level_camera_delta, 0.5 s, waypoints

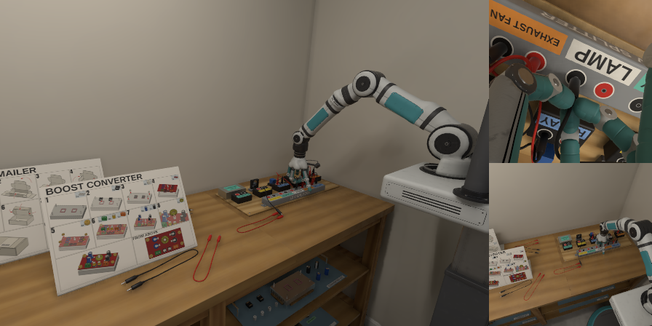R 305 494 1352, 3 100 7, -99 4 -13, 2, tips 0 -8 133, 103 -33 138, 6 8 133, -6 7 134, -105 -34 136. Base. Camera 570, 1 28 96, 100 -4 0

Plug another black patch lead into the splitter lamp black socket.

R500512497500500500498t500515487i497501502m491488489r509488488l510503506 B500500500
